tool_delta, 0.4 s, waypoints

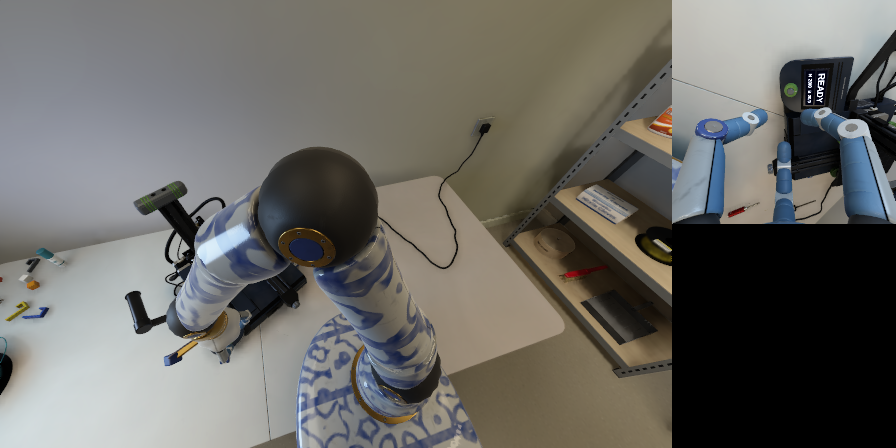R -262 643 173, -14 98 14, -20 -16 97, 44, tips 0 -30 147, 26 15 147, -26 15 147. Base. Camera 1529, 0 78 63, 100 0 0

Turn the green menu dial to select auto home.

R521494538487511521501t500500499i501500500m499500500 B500500500
